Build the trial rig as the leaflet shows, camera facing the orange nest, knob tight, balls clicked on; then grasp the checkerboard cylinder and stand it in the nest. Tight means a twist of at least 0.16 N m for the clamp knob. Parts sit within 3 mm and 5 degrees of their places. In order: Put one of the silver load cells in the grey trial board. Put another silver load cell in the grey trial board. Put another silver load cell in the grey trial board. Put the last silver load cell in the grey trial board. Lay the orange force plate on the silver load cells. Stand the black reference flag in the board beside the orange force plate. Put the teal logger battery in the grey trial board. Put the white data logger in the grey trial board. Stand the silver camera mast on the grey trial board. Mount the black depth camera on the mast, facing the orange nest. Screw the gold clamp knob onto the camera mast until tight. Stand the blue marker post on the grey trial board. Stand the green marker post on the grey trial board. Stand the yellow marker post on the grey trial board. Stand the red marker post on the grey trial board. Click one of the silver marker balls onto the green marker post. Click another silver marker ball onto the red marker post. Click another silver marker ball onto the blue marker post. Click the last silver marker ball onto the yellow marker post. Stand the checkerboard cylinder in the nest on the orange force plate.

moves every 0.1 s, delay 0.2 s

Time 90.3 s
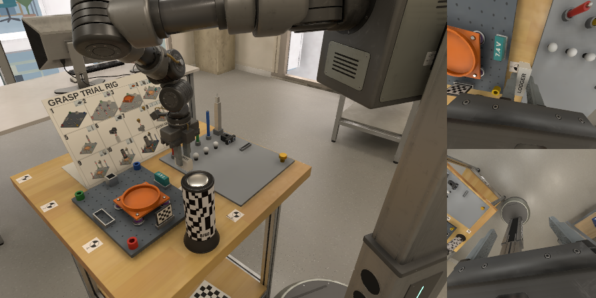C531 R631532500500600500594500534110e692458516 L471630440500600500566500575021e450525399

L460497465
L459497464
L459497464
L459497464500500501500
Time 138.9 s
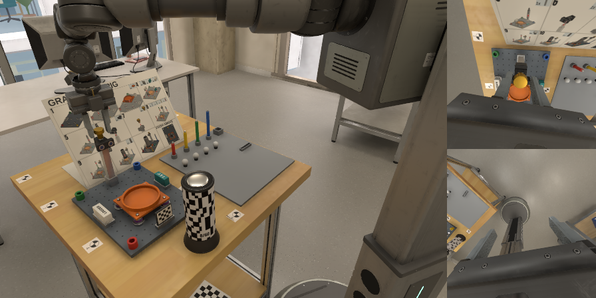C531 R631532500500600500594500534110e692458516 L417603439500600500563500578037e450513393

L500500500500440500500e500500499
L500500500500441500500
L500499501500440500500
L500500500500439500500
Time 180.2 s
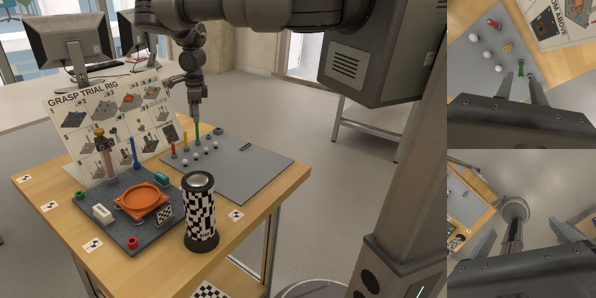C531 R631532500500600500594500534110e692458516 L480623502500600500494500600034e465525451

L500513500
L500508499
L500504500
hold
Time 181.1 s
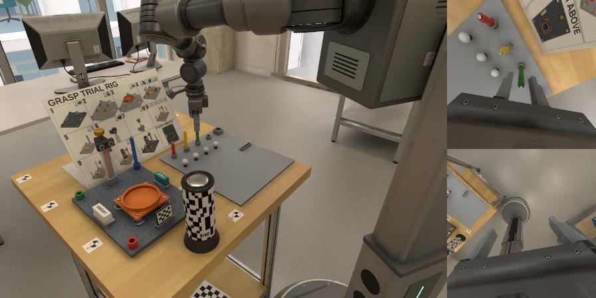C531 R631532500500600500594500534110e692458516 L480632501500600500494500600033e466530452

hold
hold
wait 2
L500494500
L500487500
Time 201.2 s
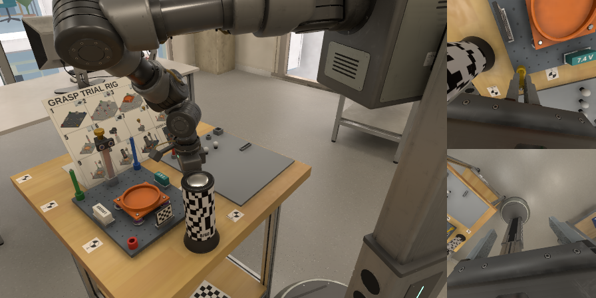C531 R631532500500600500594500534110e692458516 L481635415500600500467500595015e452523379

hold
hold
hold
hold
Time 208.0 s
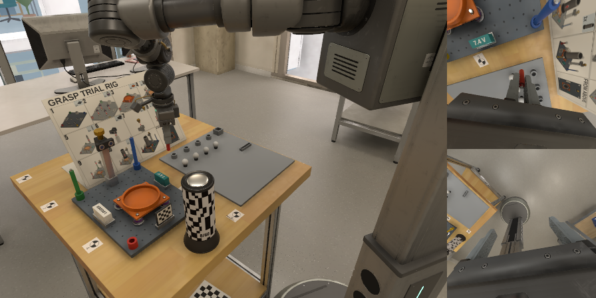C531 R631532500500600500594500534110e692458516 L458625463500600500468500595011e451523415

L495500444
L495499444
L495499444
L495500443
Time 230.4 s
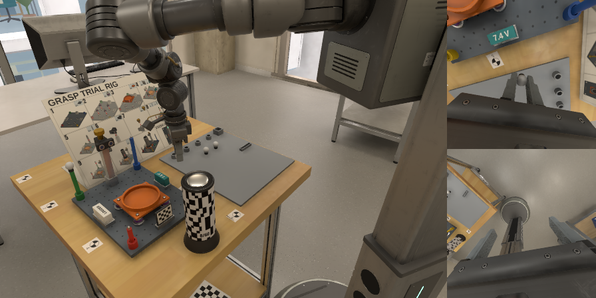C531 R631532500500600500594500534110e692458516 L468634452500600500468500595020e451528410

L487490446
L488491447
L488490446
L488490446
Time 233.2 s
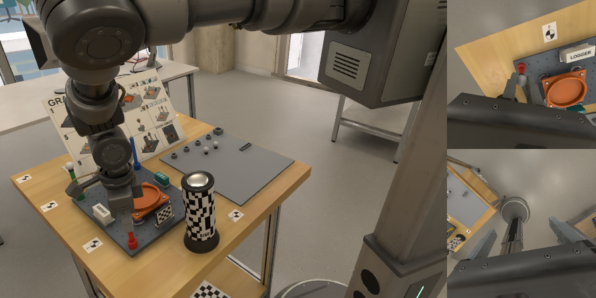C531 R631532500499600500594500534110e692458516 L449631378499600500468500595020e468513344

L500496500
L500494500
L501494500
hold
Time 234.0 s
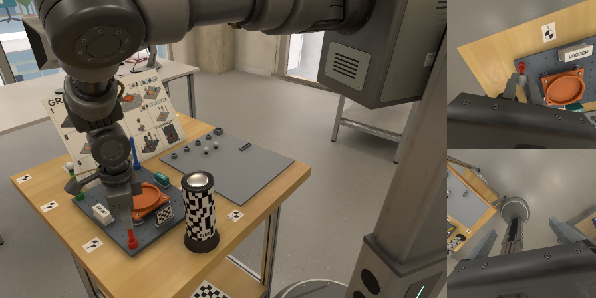C531 R631532500500600500594500534110e692458516 L449629377499600500468500595020e468512343

L500506500
L500506500
L500504500
L500502500
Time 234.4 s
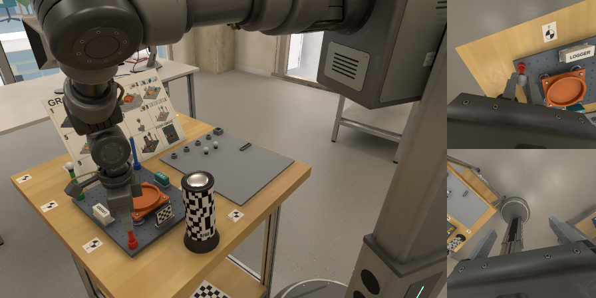C531 R631532500500600500594500534110e692458516 L449631377500600500468500595020e468512344

L500502500500500500515
L500502500500500500513
hold
hold
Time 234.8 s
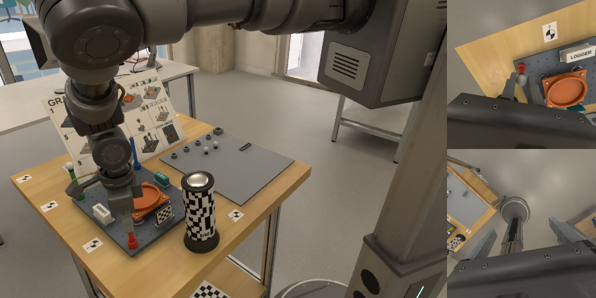C531 R631532500500600500594500534110e692458516 L449631377500600500468500595029e467512344

hold
hold
hold
L500492500
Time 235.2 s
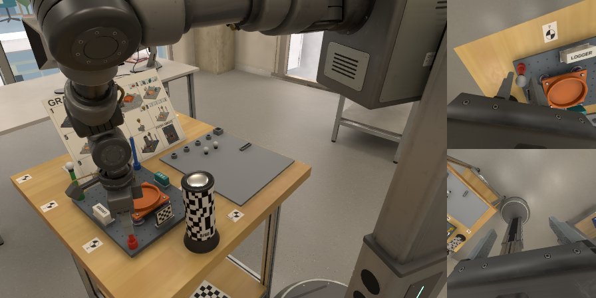C531 R631532500500600500594500534110e692458516 L449631378500600500468500595033e467512345

L500485500
L501480502
L503479507e506495493
L508484520
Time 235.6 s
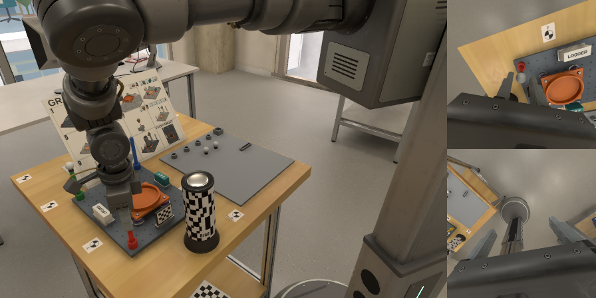C531 R631532500500600500594500534110e692458516 L449627378500600500468500595033e468511343

L512490534
L515498544
L516504551500500499511
L517507553
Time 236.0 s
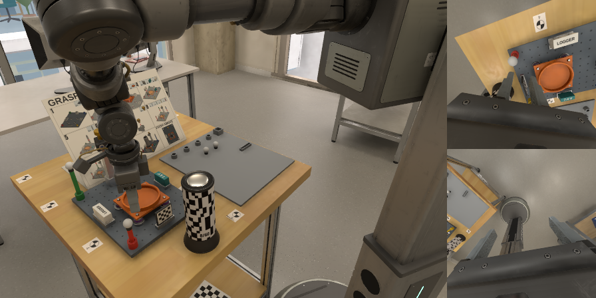C531 R631532500500600500594500534110e692458516 L454621390499600500468500595033e466511346

L518507553
L519507552
L519508551
L519508551
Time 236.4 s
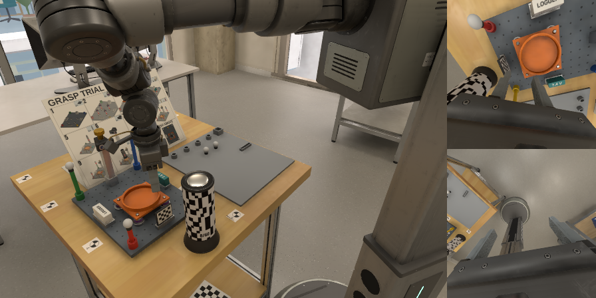C531 R631532500500600500594500534110e692458516 L460624410500600500468500595044e458515359

L518508552
L518508552e490512560
L519508553
L517507552
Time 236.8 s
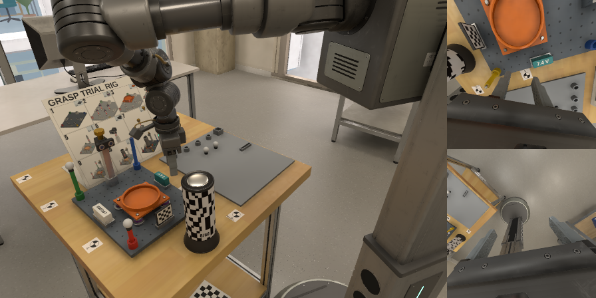C531 R631532500500600500594500534110e692458516 L468628431500600500468500595044e451522382

L519508551
L519507551
L518507552
L518508552
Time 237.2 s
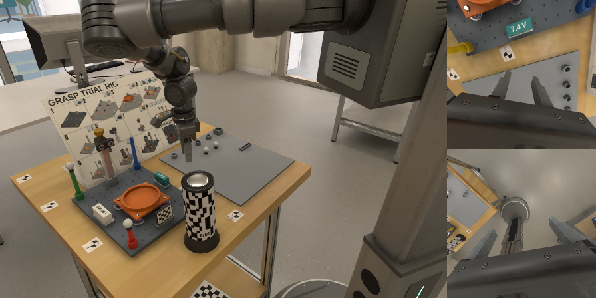C531 R631532500500600500594500534110e692458516 L476631453500600500468500595044e450526407

L518509550
L516511545e517508547
L514512539
L510512527
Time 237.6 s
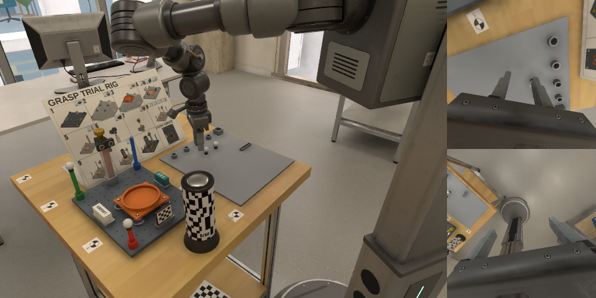C531 R631532500500600500594500534110e692458516 L485636477500600500468501595044e458532434

L506512517
L502509507
L501505503
hold
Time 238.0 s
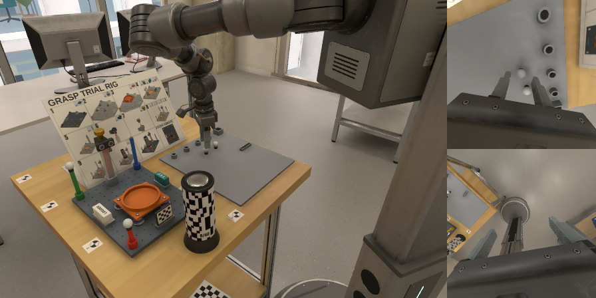C531 R631532500500600500594500534110e692458516 L488640485500600500468501595044e462536443

hold
hold
hold
L500506499
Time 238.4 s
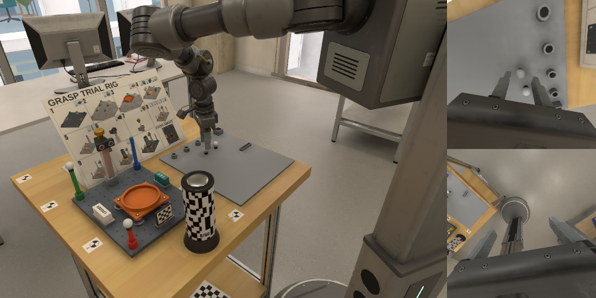C531 R631532500500600500594500534110e692458516 L488641486500600500468500595044e462536443

L500512498
L500515498
L500514499
L501510500
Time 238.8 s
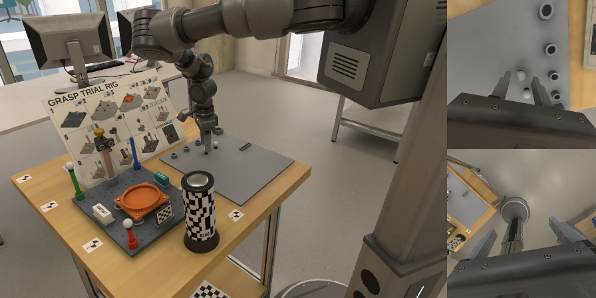C531 R631532500500600500594500534110e692458516 L488644485500600500468500595044e463538443

L500506500
L500502500
hold
L500499500500500500460
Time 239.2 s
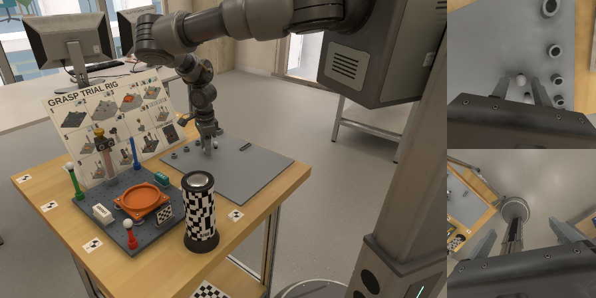C531 R631532500500600500594500534110e692458516 L488648485500600500468500595044e464541444

L500500500500500500460
L500500500500500500460
L500500500500500500469
hold
hold
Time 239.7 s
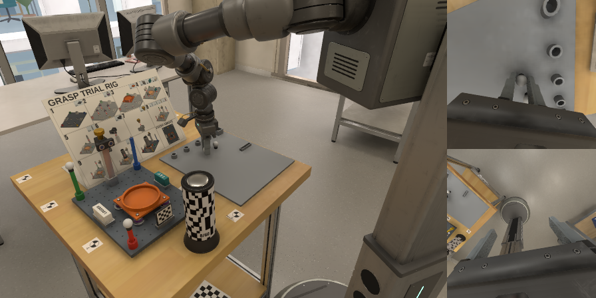C531 R631532500500600500594500534110e692458516 L488648485500600500468500595021e464541444

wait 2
L500493500
L500486500
L500484500
L500485499
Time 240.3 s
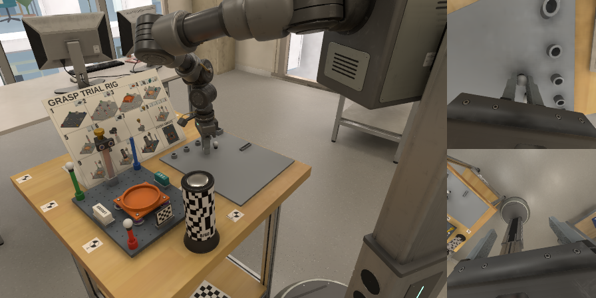C531 R631532500500600500594500534110e692458516 L488647485500600500468500595020e464540443

L500489499
L500494500
hold
hold
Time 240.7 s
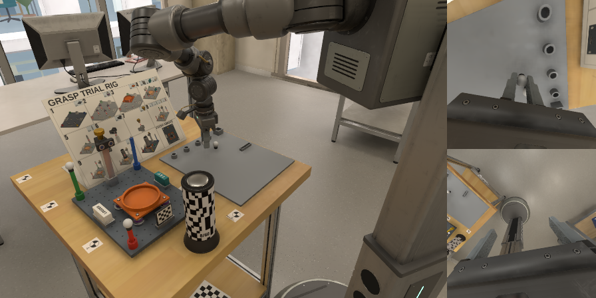C531 R631532500500600500594500534110e692458516 L488641485500600500468500595020e462536442

hold
L494496496
L485490493
L473483487
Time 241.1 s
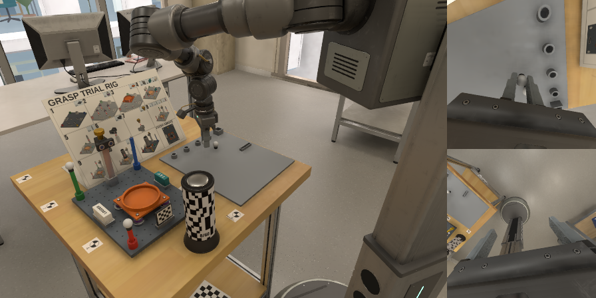C531 R631532500500600500594500534110e692458516 L488640485500600500468500595020e462536442

L463477483e484478472
L456474480
L455472479
L456472479
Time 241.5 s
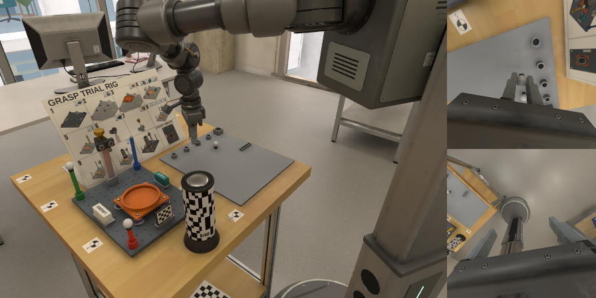C531 R631532500500600500594500534110e692458516 L475632480500600500468500595020e457531434

L456472479
L455473479
L454473479
L455475479
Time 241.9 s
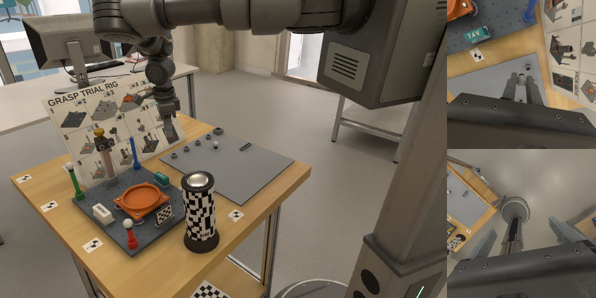C531 R631532500500600500594500534110e692458516 L456621471500600500468500595020e452523420

L458477480
L464484484e499491488
L472492488500500501500e500493493
L482501492
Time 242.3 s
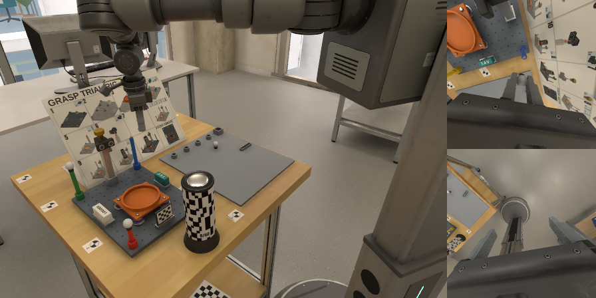C531 R631532500500600500594500534110e692458516 L438611462501600500468500595020e450518409

L491508496
L497509499
L500506500
hold
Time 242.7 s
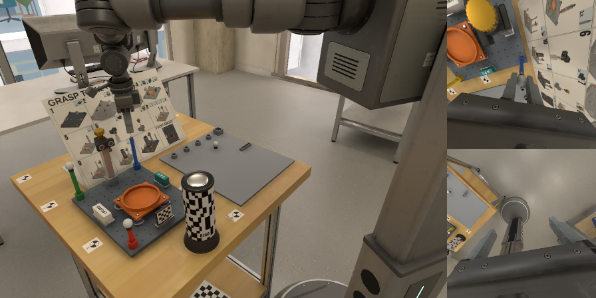C531 R631532500500600500594500534110e692458516 L431612459500600500468500595020e450517408

hold
hold
hold
L500503500
L500507500
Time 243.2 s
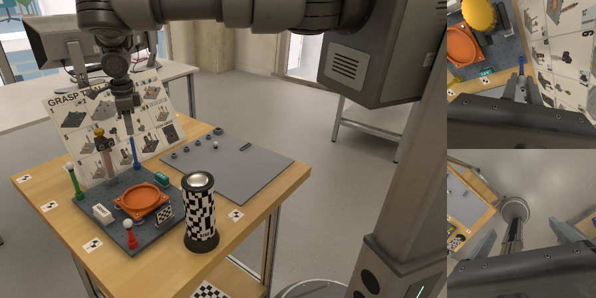C531 R631532500500600500594500534110e692458516 L431613459500600500468500595020e450517408

L500509500
L501508500
L501506500
L501504500
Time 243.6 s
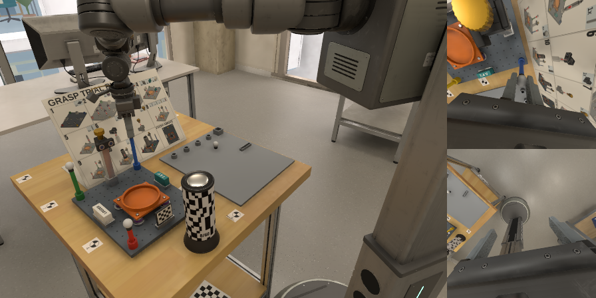C531 R631532500500600500594500534110e692458516 L431616460500600500468500595020e450518409

L500504500
hold
hold
L499500500
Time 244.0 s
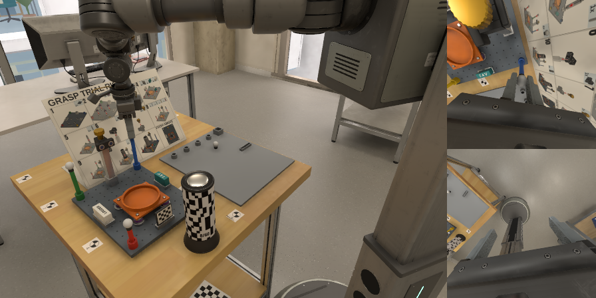C531 R631532500499600500594500534110e692458516 L432616460499600500468500595020e450519409

L500496499
L500494500
L501494500
hold
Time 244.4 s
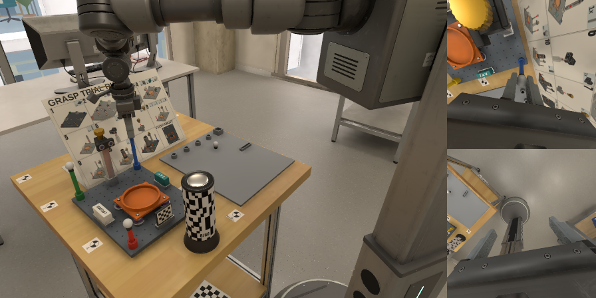C531 R630532500500600500594500534110e692458516 L431615460500600500468500595020e450518408

hold
hold
hold
L499503500
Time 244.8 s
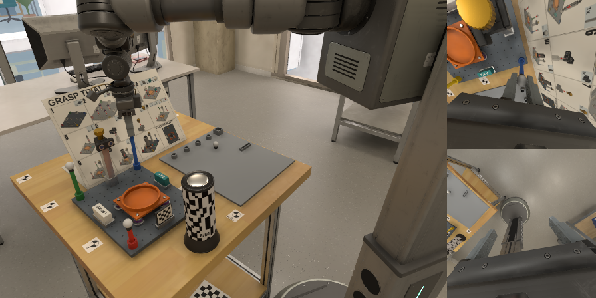C531 R631532500500600500594500534110e692458516 L432614460500600500468500595020e450518408

L500506500
L501506500
L501504500
hold
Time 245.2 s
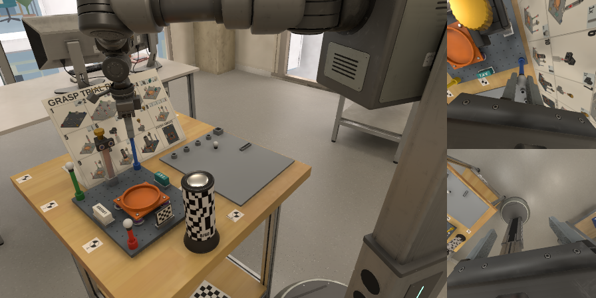C531 R631532500500600500594500534110e692458516 L431616460500600500468500595020e450519409

L500502500500500500515
L499502500500500500513
hold
hold
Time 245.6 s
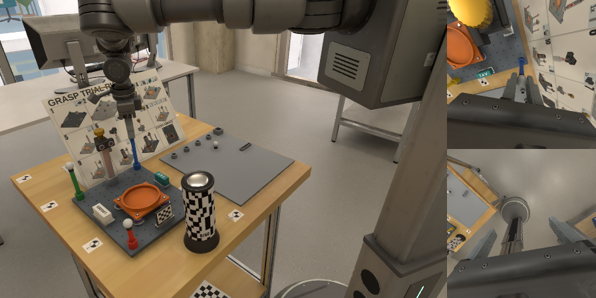C531 R631532500500600500594500534110e692458516 L432616460499600500468500595021e450519409

L501500500
hold
hold
hold
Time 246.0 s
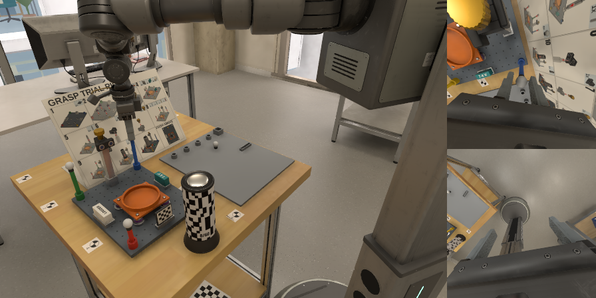C531 R631532500500600500594500534110e692458516 L431617460500600500468500595033e450519409

hold
L500492500
L500484500
L502479501
L506481503
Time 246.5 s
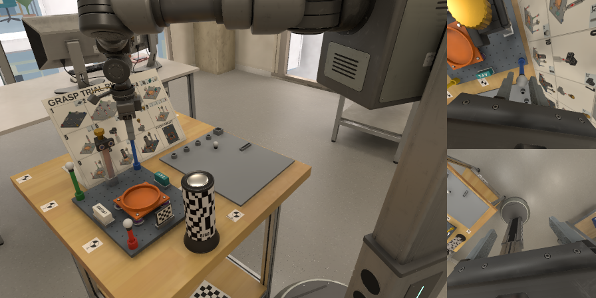C531 R631532500500600500594500534110e692458516 L431616460500600500468500595033e450519408

L518488509
L529497517500500499511
L539508522
L544516525e502504526
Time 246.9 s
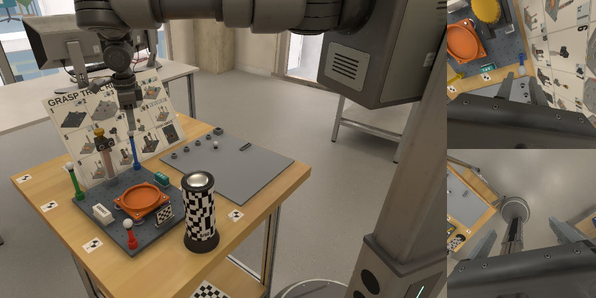C531 R631532500500600500594500534110e692458516 L435608461499600500468500595033e450516407

L546519526
L547520526
L547520526
L547521526
